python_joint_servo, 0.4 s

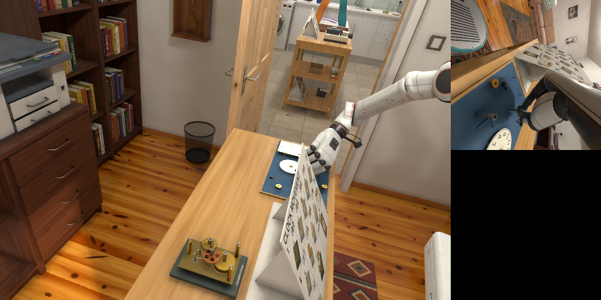R joints 48 55 78 19 93 142, 580 -309 862, 60 16 -78, -27 96 0, 0, tips 21 53 177, 23 80 178, 9 63 97, -14 57 86, -30 56 78. Torso joints 572. Base. Camera 445 685 1537, 35 -77 -54, -87 -47 10
arm.servo_j([0.840, 0.967, 1.367, 0.324, 1.631, 2.473])
arm.gripper.move(0.000)
arm.move_thumb(0.021, 0.053, 0.177)
arm.move_index(0.023, 0.080, 0.178)
arm.move_middle(0.009, 0.063, 0.097)
arm.move_ring(-0.014, 0.057, 0.086)
arm.move_little(-0.030, 0.056, 0.078)
torso.move(0.572)
base.move(0.000, 0.000, 0.000)

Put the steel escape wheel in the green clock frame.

arm.servo_j([0.840, 0.938, 1.377, 0.314, 1.648, 2.480])
arm.move_thumb(0.022, 0.058, 0.175)
arm.move_index(0.024, 0.076, 0.176)
arm.move_middle(0.009, 0.063, 0.093)
arm.move_ring(-0.014, 0.059, 0.084)
arm.move_little(-0.030, 0.058, 0.076)
